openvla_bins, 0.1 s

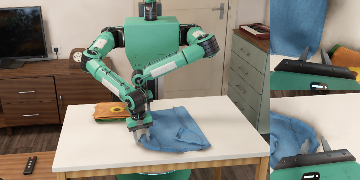R 34 228 1467, 15 90 42, -96 24 -17, 43. L 48 127 1706, 14 90 41, -98 18 -6, 43. Base. Camera 1586, -3 -92 -39

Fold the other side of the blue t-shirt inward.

128 129 128 128 128 128 99 128 129 128 128 128 128 100 128 128 128
